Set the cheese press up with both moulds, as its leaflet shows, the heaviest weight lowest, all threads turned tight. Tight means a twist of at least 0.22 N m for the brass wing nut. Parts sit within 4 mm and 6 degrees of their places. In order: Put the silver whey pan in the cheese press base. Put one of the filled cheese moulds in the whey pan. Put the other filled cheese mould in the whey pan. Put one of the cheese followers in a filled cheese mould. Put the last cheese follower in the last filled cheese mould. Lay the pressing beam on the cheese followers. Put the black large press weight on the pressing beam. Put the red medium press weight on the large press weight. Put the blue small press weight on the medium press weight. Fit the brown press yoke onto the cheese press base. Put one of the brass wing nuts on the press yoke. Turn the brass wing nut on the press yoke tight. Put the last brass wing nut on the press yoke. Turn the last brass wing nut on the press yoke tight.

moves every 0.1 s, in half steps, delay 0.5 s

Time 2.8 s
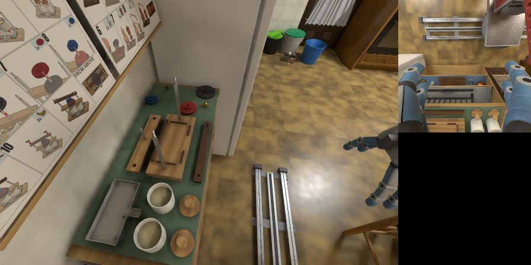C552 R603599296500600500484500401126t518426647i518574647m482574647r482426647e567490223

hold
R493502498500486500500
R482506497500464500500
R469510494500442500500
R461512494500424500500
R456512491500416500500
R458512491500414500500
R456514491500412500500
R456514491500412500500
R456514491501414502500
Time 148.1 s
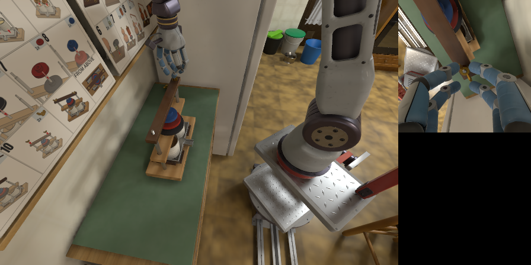C552 R479591392500600499415500552014t519485646i518515647m482515646r482485647e555493350

R500502500500610500500
R500502500500616500500
R500502500500618500500m500499500
R500500500500620500500
R500500500499620498500
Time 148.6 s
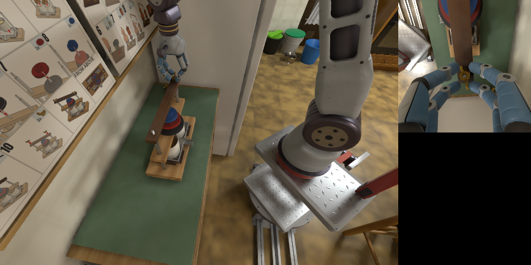C552 R479596393500600500405500532014t519485646i518515647m482515646r482485647e554494351

R500500500499618498500t500502501m500498500
R500500500500618500500
R500500500500620500500t500502500
R500502500500620500500
R500500500502618499500m500497499
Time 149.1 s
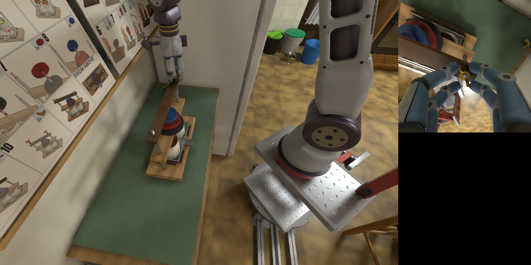C552 R479596392500600500485500599015t519484646i518515647m482516647r482485647e554494351

R500500500501618498500
R500500500499616498500
R500500500500598500500
R500500500500576500500t500501499
R500500500500544500500
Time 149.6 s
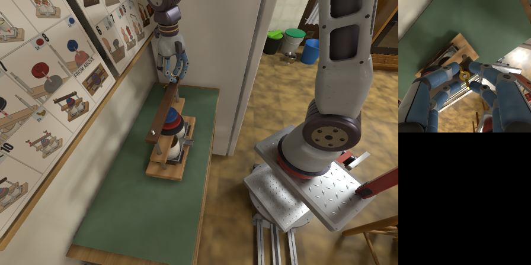C552 R479596392500600499582501557014t519485647i518515647m482516647r482485647e554494351

hold
hold
hold
R500488500500472500500t500502499
R500478500500440500500
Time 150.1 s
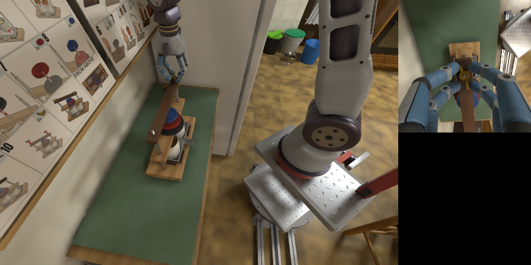C552 R479596392500600499596500473014t519485647i518515647m482515647r482485647e554494351

R500476500500414500500t500501500m500500499
R500482500500396500500t500499501m500501500
R500490500500386500500
R500496500501384502500m500501501
R500500500498382501500
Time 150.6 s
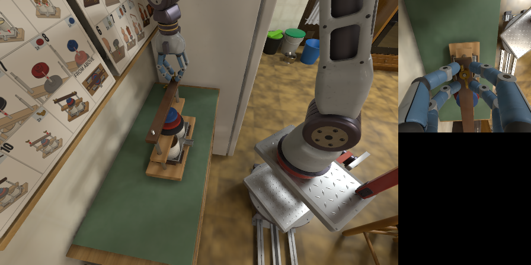C552 R479594393500600500599500485013t519486646i518515647m482514646r482485647e554494351

R500500500500382500500
R498500501500382500500
R500498500500382500500
R500500500498382501500
R502500499498382501500
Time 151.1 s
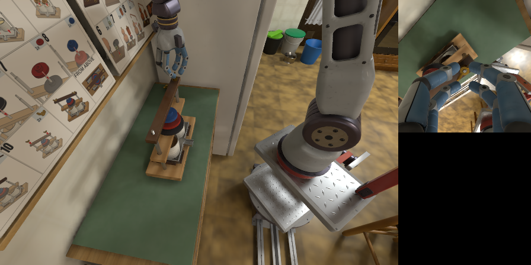C552 R479591392500600500566500575014t519485647i518515647m482515647r482485647e556493350

R500500500501382502500
R500502500501384502500
R500506500500390500500
R500512500500402500500
R500520500500430500500
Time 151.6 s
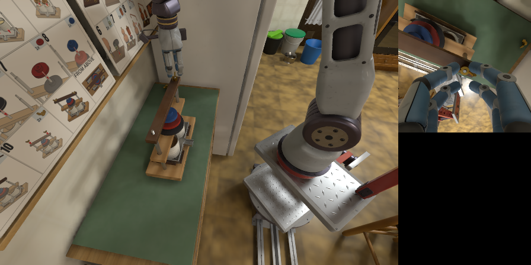C552 R479591392500600499463501593014t519485647i518515647m482515647r482485647e555493350

R500526500500468500500
R500520500500528500500
R500508500500584500500
R500502500500612500500
R500500500499618498500
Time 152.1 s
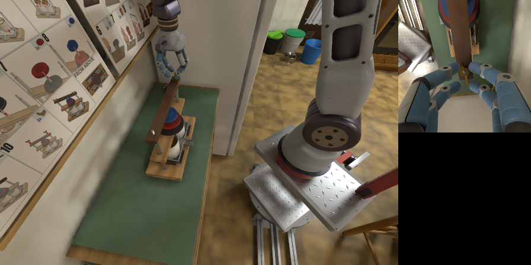C552 R479593392500600500402500520014t519485647i518515647m482515647r482485647e555493350

R500500500499618498500
R500500500500618500500m500499499
R500500500500620500500t500501499
R500500500500620500500
R500500500500620500500m500498499
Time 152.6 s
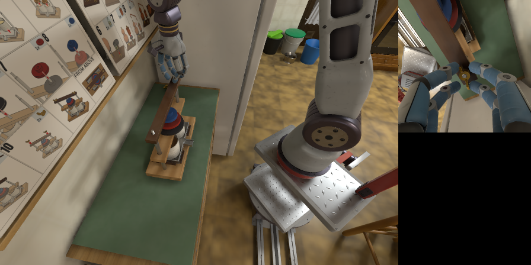C552 R479596392500600500427500568014t519485647i518515647m482516647r482485647e554494351

R500500500500618500500
R500500500499618498500
R500500500501620498500
R500500500502620499500m500498500
R500500500500616500500t500502500
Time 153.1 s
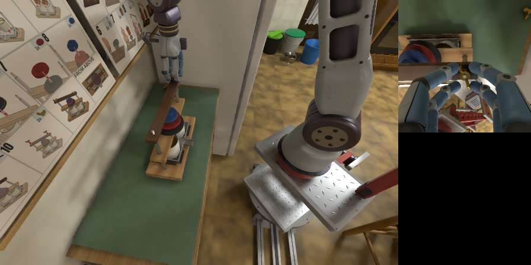C552 R479596392500600499528501596015t518484647i518515647m482516647r482485647e554494351

R500498500500600500500m500497500
R500500500500576500500
R500500500500542500500m500497499
R500500500500516500500
hold
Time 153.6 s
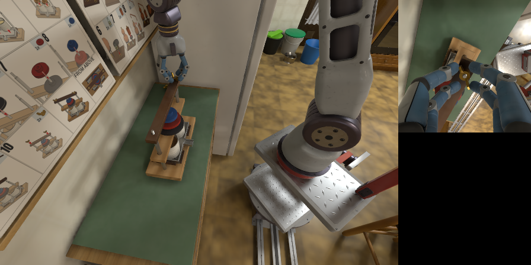C552 R479596392500600500599500517015t518484647i518515647m482516647r482485647e554494351

Rt500501499
R500498500500494500500
R500488500500470500500
R500478500500442500500m500499499
R500478500500416500500m500501500
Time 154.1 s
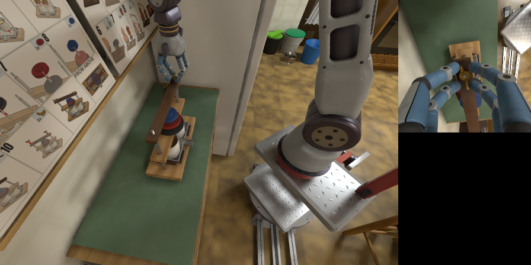C552 R479596392500600500595500470014t518485647i518515647m482515647r482485647e554494351

R500482500500398500500t500499501
R500490500500388500500
R500496500500384500500
R500500500500382500500
R500500500500382500500
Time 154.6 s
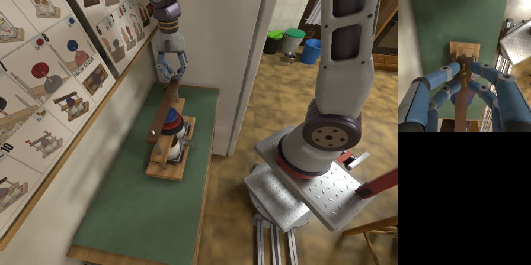C552 R479593392500600500600500500013t518486646i518515647m482513646r482485647e555494351

R500500500500382500500
R500500500498382501500
R500500500498382501500
R500500500501384502500
R500500500501384502500
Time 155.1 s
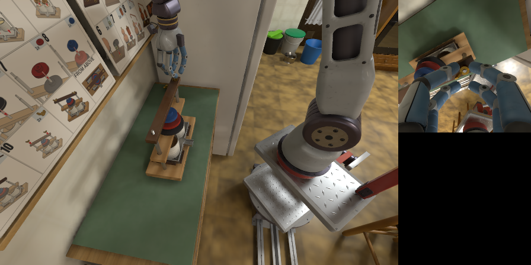C552 R479591392500600500548500588014t518485647i518515647m482514646r482485647e556493350

R500500500500384500500
R500506500500390500500
R500512500500402500500
R500520500500430500500
R500526500500468500500
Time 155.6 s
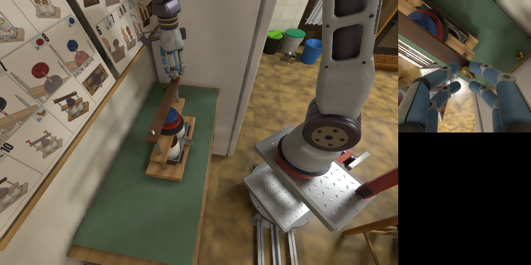C552 R479591392500600500444500583014t518485647i518515647m482514646r482485647e556493350

R500518500500530500500
R500508500500584500500
R500502500500610500500
R500502500499616498500
R500500500499618498500
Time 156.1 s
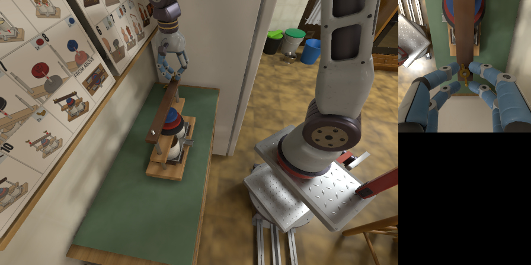C552 R479595392500600500401500514014t518485647i518515647m482514646r482485647e555494351

R500500500500620500500t500501499m500499500
R500500500500620500500
R500500500500618500500
R500500500500618500500
R500500500500618500500m500498500
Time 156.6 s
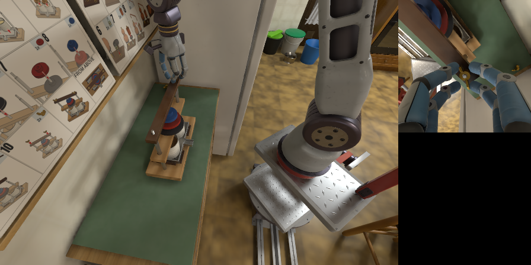C552 R479596392500600500444501583014t518484647i518515647m482516647r482485647e554494351

R500500500500618500500
R500500500501618498500
R500500500499620498500t500502500
R500500500500616500500m500498499
R502500499500598500500
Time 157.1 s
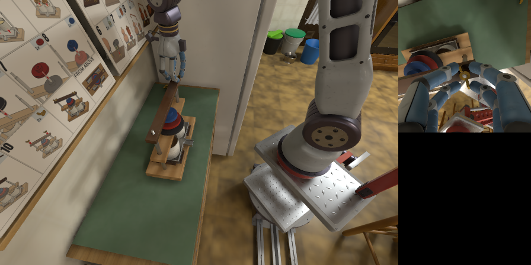C552 R479596392500600499549501587015t518484647i518515647m482516647r482485647e554494351

R500500500500576500500
R500500500500544500500m500498499
hold
hold
hold
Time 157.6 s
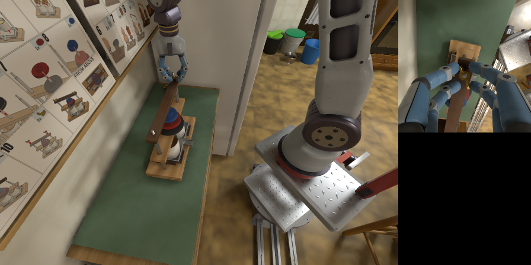C552 R479596392500600499600500498014t518485647i518515647m482515647r482485647e554494351

R500488500500472500500t500502499
R500478500500440500500
R500476500500414500500t500500499m500500501
R500482500500396500500t500499501m500501501
R500490500500388500500
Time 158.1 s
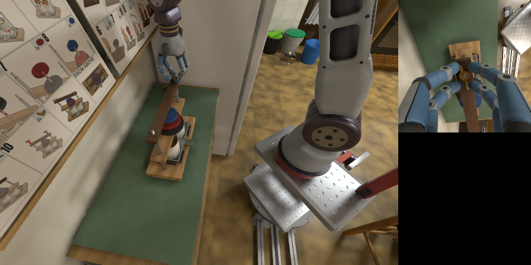C552 R479596392500600499596500471014t518485647i518515647m482515646r482485647e554494351

R500496500501384502500
R500500500501382502500
R500500500500382500500
R498500501500382500500
R500500500500382500500
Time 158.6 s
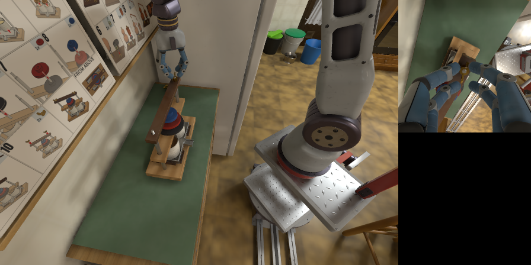C552 R479592392500600499592500540013t518486646i518515647m482514647r482485647e555493351

R500500500500382500500
R500500500500382500500
R500500500498382501500
R500500500498384501500
R500506500500390500500
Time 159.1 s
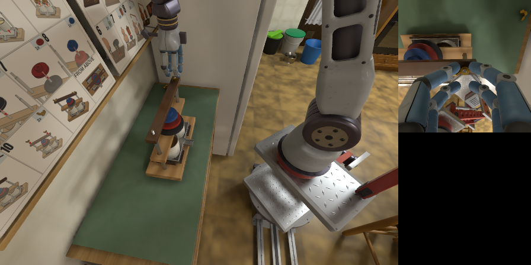C552 R479591392500600500506500600013t518485647i518515647m482514647r482485647e555493350

R500512500501402502500
R500520500500424500500
R500524500500446500500
R500518500500470500500
hold
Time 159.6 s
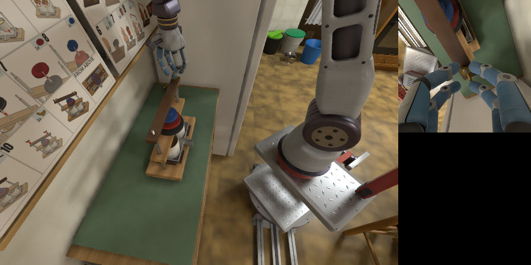C552 R479592392500600499414500551013t518485647i518515647m482514647r482485647e555493350

hold
hold
R500502500t500505500i500496500m500496500r500504500
Rt500506500i500494500m500494500r500505500
Rt500506500r500505500
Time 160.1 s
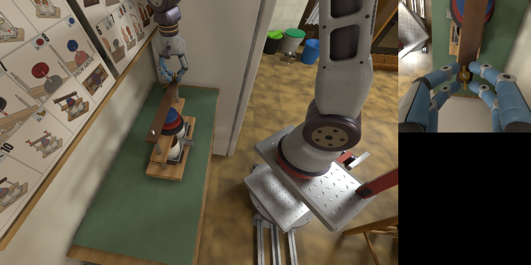C552 R479596392500600500400500500013t518485647i518515647m482514647r482485647e554494351

Rt500506500i500494500m500494500r500505500
Ri500494500m500494500r500505500
Rt500501499i500499499m500499499r500505500
Rt500509495i500488494m500488494r500510495
Rt500523487i500470481m500470481r500528482
Rt500533478i500456466m500456466r500541467
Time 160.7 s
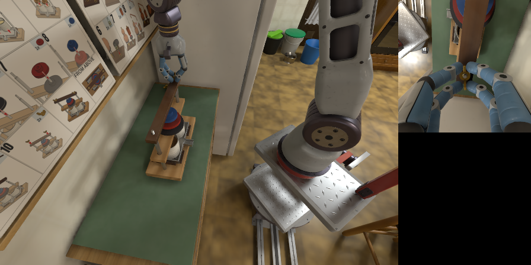C552 R479596393500600500400500501003t518491647i518510647m482510647r482490647e554494351

Rt500535475i500454462m500454462r500543463
Rr500543464
hold
hold
Rt500533476
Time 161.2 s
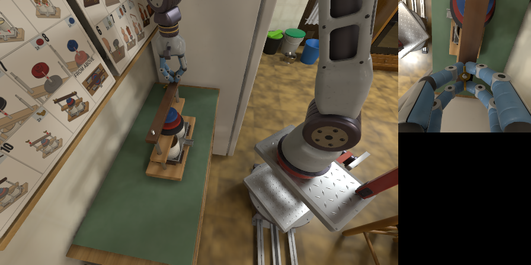C552 R479597393500600500400500501000t518494647i518508646m482507646r482494646e554494351

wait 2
R500498500500514500500
R500498500500540500500
R500498500500566500500
R500498500500584500500
R500498500500594500500
R500498500500598500500
R500498500499600498500
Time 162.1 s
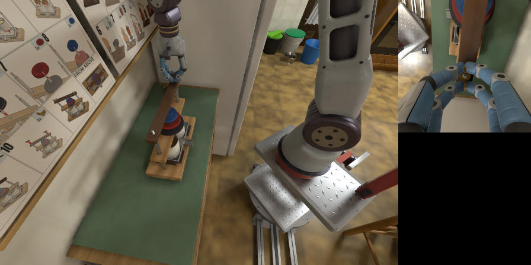C552 R479597393500600500400500505000t519494646i518507646m482507646r482494646e554494351

R500498500499598498500
R500498500500598500500
R500498500500598500500
R500498500500598500500
R500498500499600498500
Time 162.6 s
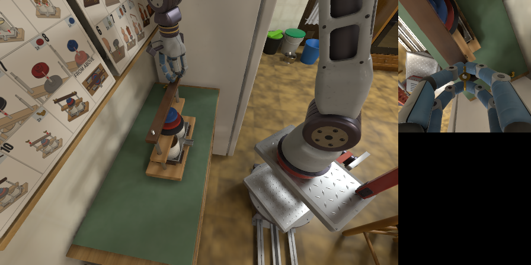C552 R479597392500600500432500573000t519494646i518507646m482507646r482494646e554494351

R500498500499600498500
R500498500499600498500
R500498500502586499500i500456463r500542465
R500498500500564500500i500458465r500541466
R500498500500540500500
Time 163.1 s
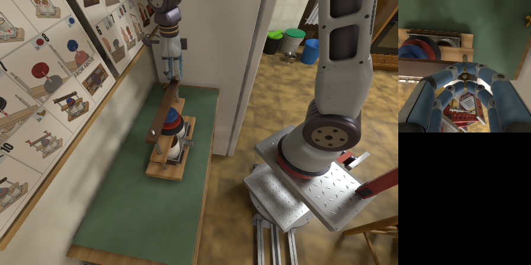C552 R479597392499600499516501599000t519494646i518507646m482507646r482494646e554494351

Rt501536475i500459466m500452461r500538468
hold
hold
hold
hold
